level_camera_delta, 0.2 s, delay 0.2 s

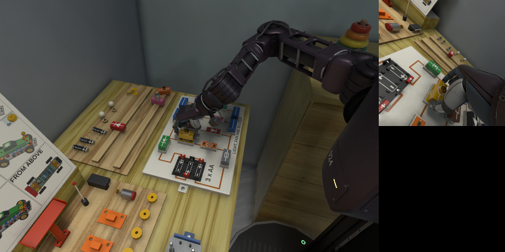R -1 517 496, 0 100 -1, -96 0 27, 28, tips 13 11 104, 13 64 106, 5 38 53, -9 35 47, -18 35 43. Base. Camera 568, 1 70 72, 100 -2 0

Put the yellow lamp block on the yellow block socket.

R499509500499500501485t501512499i501487498m500499500r500500500l500500500
